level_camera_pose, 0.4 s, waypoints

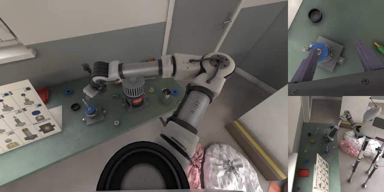R -260 427 368, -51 81 28, 48 0 87, 68. Base. Camera 596, 0 77 63, 100 0 0
R435607342449581528548500587068 B500500500

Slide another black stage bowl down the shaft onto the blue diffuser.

R448594380455582536562500578068
